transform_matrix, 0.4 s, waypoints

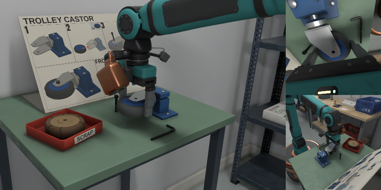R 553 313 903, 0 0 -100, -91 -42 0, 100. Camera -197 516 1216, 90 -27 -34, -27 -96 4
matrix: 0.419 -0.908 -0.001 0.553 -0.908 -0.419 0.001 0.313 -0.001 0.001 -1.000 0.903; gripper: 0.100

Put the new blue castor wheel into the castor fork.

matrix: 0.420 -0.908 -0.001 0.554 -0.908 -0.420 -0.001 0.311 0.000 0.001 -1.000 0.902; gripper: 0.110
